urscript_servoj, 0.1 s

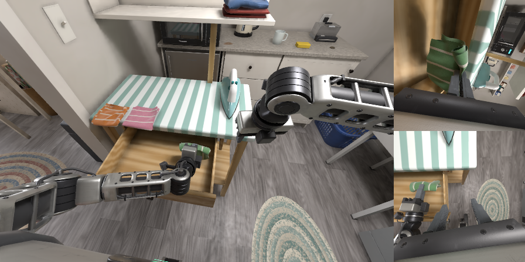R joints 82 37 -86 122 67 -90 73, 408 -102 1018, 30 0 -95, 18 -98 5, 54. L joints 29 29 -80 100 -33 -65 1, 470 75 842, 90 -6 -43, 43 -3 90, 4. Torso joints 485. Base. Head 9 49. Camera 117 12 1355, 65 10 -75, 15 -99 0
servoj([1.4322, 0.6544, -1.5019, 2.1320, 1.1633, -1.5793, 1.2731]) # right
rq_move(129) # right
servoj([0.5085, 0.5062, -1.3937, 1.7423, -0.5691, -1.1400, 0.0159]) # left
rq_move(245) # left
set_torso([0.485])
set_base([0.000, 0.000, 0.0000])
set_head([0.1506, 0.8499])

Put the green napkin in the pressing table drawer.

servoj([1.4329, 0.6543, -1.5013, 2.1316, 1.1645, -1.5796, 1.2725]) # right
servoj([0.5203, 0.4858, -1.4183, 1.6687, -0.6144, -1.1118, 0.0730]) # left
rq_move(255) # left
